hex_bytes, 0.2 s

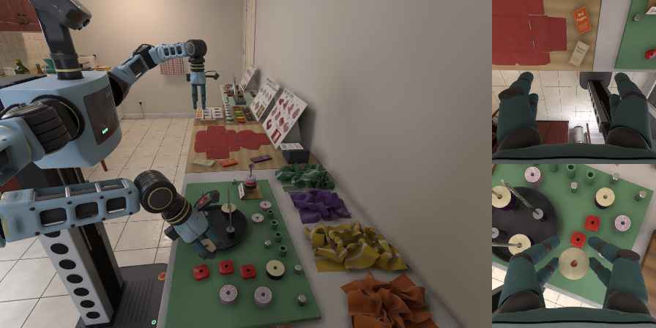R -75 459 427, 43 87 25, 50 0 -87, 39, tips 19 -28 131, 19 27 131, -19 29 131, -19 -29 132. L -203 274 1073, 0 100 0, 14 0 -99, 112, tips 19 66 131, 19 -66 131, -19 -66 131, -19 66 131. Base. Camera 1444, 1 48 88, 100 -2 0

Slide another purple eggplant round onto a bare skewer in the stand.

A006B67C4800800800A7080080080080080080080080080080080E802800800800800800800000800800800800800800800800800800800800800800800
